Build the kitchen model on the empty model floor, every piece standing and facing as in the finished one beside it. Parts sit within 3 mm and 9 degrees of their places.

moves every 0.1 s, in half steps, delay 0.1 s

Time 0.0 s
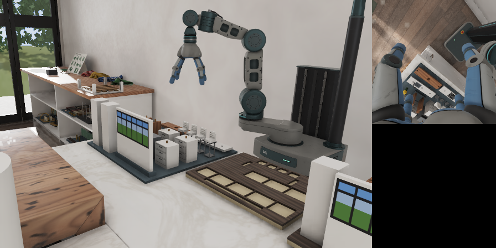C516 R502547591500600500561500420161t500407658i593500658m500593658r407500658e571503586

hold
Ri503500499r497500499
Ri511500495r489500495
Ri518500490r482500490
Ri523500486r477500486
Ri515500490r485500490
Ri514500490r486500490
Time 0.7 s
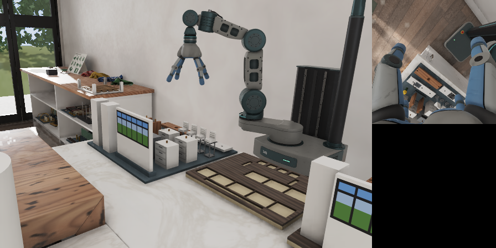C516 R502547591500600500561500420161t500407658i613500647m500593658r387500647e571503586

Ri509500492r491500492
hold
Rt500501500m500499500
R504498490500502500500t500512500m500488500
R509494478500508500500
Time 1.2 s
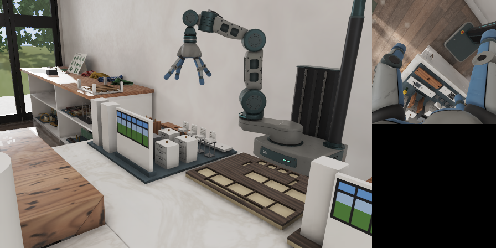C516 R502547591500600500561500420161t500407658i624500639m500593658r376500639e571503586

R520496458500516500500t500511499m500489499
R531506437500526500500t500510499m500490499
R534514424500532500500t500511500m500489500
R535518423500536500500t500513500m500488500
R533518429498536499500t500513500m500488500
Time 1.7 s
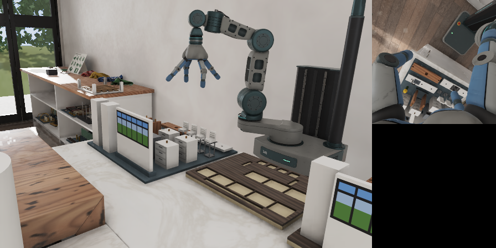C516 R507548578500600500545500411131t500426657i624500638m500576657r376500638e577503582

R531520432498536499500t500512500m500488500
R530520434498538499500t500512500m500488500
R528522437500538500500t500512500m500488500
R529524440500536500500t500512500m500488500
R529528440498536499500t500512500m500488500
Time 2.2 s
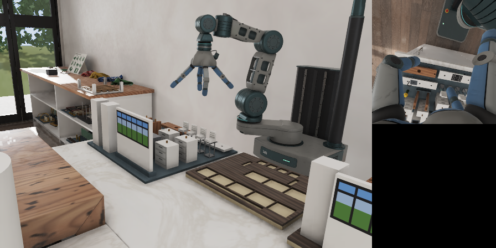C516 R516554559499600500509500400091t500447657i624500638m500557658r376500638e585504577

R527534442498538499500t500512500m500488500
R527540442501538498500t500512500m500488500
R527542442500536500500t500512500m500488500
R529540440500536500500t500512500m500487500e512504489
R527530439498536499500t500505500m500487500
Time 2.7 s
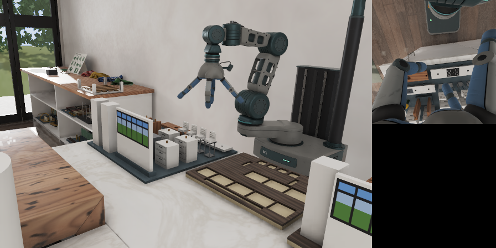C516 R524565543500600500475500403055t500465658i624500638m500539658r376500638e589506574

R527520439498536499500t500505500m500494500
R526510433500536500500m500495500
R527500432500538500500t500506498i499500501m500493497r501500501
R529492428498538499500t500501499i500500499m500498499r500500499
R531488425498536499500t500499500i500500499m500499500r500500499e494498472
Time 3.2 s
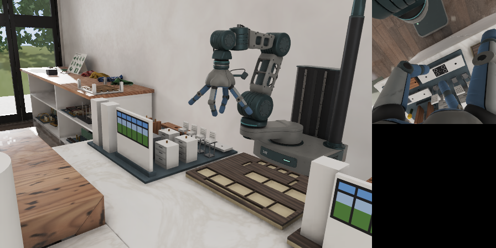C516 R531568526500600500444500417035t500474657i624500638m500527657r376500638e590506568

R528490426500532500500i501500499r499500499
R524494432500528500500t500499501
R519500448500520500500
R512508465499512502500
R505508484
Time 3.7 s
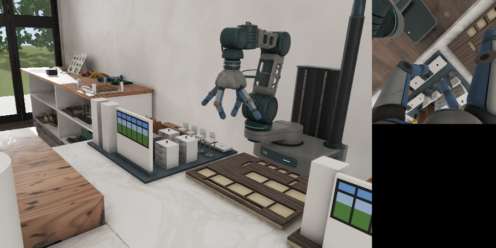C516 R538567509500600501425500434037t500472657i625500637m500528657r375500638e588505561

R503504495498502499500
hold
R499500502
hold
B500500494
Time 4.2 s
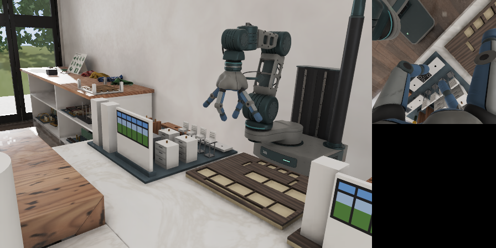C516 R538568507500600500424500435037t500472657i625500638m500528657r375500638e588505559

B500500480
B500500462
B500500447
R498500503 B500500439
B500500439
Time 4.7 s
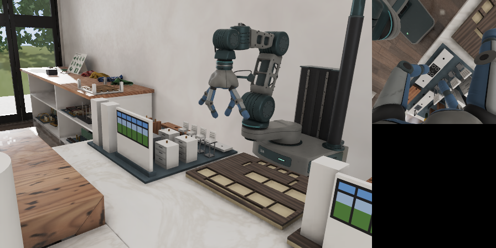C516 R530568518500600500416500445037t500472657i625500638m500528657r376500638e586505563

B500500446
B500500459
R501500498 B500500476
B502500496
R501500496 B508500516
